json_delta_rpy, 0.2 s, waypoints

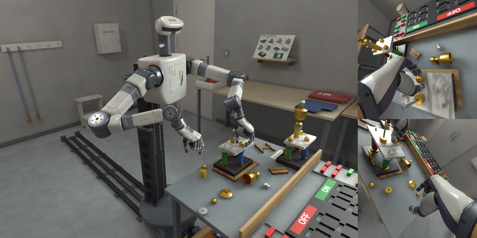R 401 -299 202, 0 0 -100, 96 26 0, 32, tips 15 14 125, 15 79 126, 7 44 74, -10 40 66, -21 39 59. L 562 -49 173, -19 -6 -98, -94 -27 20, 33, tips 16 -23 124, 23 -71 126, 6 -70 125, -10 -41 66, -21 -39 59. Base. Camera 870 -1145 775, -50 78 -38, 85 53 -3

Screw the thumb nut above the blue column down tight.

{"right": {"position": {"x": 0.0, "y": 0.0, "z": -0.1}, "thumb": {"thumb_x": -0.1, "thumb_y": 0.1, "thumb_z": 0.0}, "index": {"index_x": 0.5, "index_y": 0.7, "index_z": -0.1}, "middle": {"middle_x": 0.0, "middle_y": 0.1, "middle_z": -0.7}, "ring": {"ring_x": -0.1, "ring_y": 0.0, "ring_z": -0.5}, "little": {"little_x": 0.2, "little_y": -0.1, "little_z": 0.0}}, "left": {"position": {"x": -0.5, "y": 0.1, "z": -1.0}, "rotation": {"roll": 0.3, "pitch": 0.4, "yaw": 27.5}, "thumb": {"thumb_x": 0.4, "thumb_y": 0.6, "thumb_z": -0.4}, "index": {"index_x": 0.0, "index_y": 0.2, "index_z": 0.0}, "middle": {"middle_x": 0.0, "middle_y": -0.3, "middle_z": 0.4}, "ring": {"ring_x": 0.0, "ring_y": -0.1, "ring_z": -0.5}, "little": {"little_x": 0.6, "little_y": -0.1, "little_z": 0.0}}, "base": {"forward": 0.0, "left": -0.1, "turn_left": 0.0}}
